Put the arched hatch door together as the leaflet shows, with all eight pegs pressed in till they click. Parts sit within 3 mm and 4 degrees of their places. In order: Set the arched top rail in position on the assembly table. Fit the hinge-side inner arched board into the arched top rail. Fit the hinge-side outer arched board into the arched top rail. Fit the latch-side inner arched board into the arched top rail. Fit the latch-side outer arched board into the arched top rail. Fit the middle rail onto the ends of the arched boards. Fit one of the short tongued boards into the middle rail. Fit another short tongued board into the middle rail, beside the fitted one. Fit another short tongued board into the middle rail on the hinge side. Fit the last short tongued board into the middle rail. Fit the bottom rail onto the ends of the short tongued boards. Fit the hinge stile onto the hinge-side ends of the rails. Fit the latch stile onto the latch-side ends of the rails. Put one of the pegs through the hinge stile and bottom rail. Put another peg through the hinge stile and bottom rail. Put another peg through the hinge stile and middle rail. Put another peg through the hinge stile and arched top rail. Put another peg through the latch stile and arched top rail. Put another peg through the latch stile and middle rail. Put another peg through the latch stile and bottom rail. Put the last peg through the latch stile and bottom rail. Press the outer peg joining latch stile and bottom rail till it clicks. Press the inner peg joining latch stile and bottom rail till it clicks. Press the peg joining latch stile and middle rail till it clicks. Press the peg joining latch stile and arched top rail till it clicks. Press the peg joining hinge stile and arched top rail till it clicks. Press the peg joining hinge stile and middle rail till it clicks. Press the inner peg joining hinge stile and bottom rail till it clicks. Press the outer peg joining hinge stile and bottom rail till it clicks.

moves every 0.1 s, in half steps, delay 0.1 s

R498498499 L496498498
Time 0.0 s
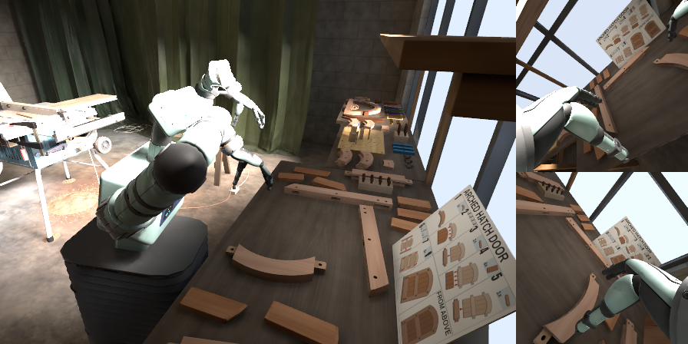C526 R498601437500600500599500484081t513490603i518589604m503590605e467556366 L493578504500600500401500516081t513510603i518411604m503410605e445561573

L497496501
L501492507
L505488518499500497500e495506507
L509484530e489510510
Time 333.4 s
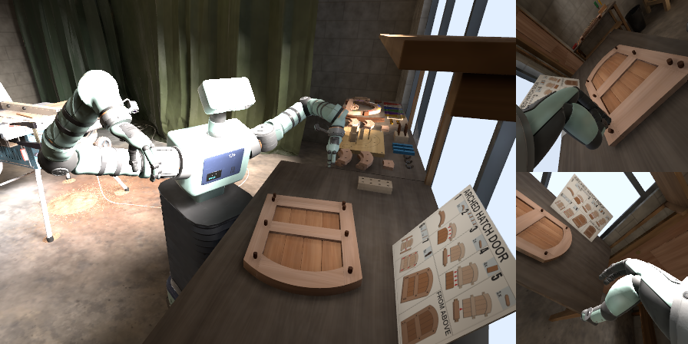C526 R437576402500600500584500446059t512503604i518575605m503575605e367581433 L574620513500600499521501598000t517463567i515461604m505464562e561583606

hold
hold
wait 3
L498498499
hold
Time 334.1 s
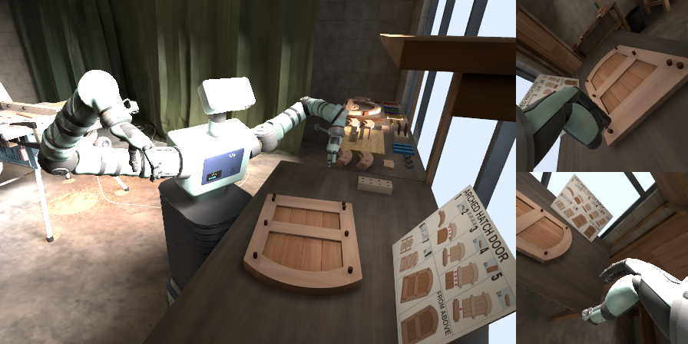C526 R437576402500600500584500446059t512503604i518575605m503575605e367581433 L574620513499600499520501598000t517463567i515461604m505464562e562583606

hold
hold
hold
hold
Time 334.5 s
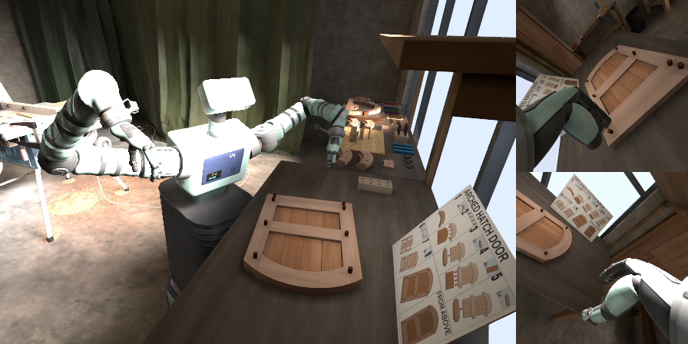C526 R437576402500600500584500446059t512503604i518575605m503575605e367581433 L574620513499600499520501598000t517463567i515461604m505464562e562583605

hold
hold
hold
hold
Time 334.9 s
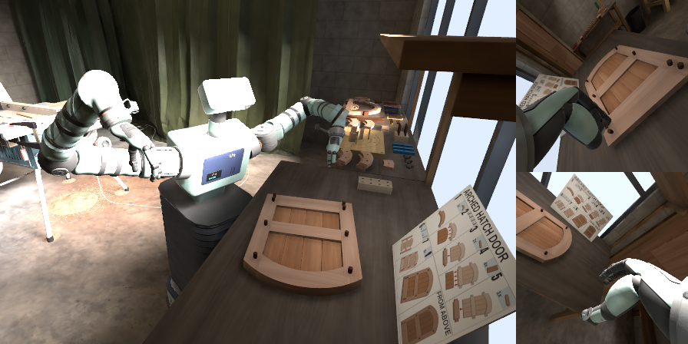C526 R437576402500600500584500446059t512503604i518575605m503575605e367581433 L574620513499600499520501598000t517463567i515461604m505464562e562583605

done
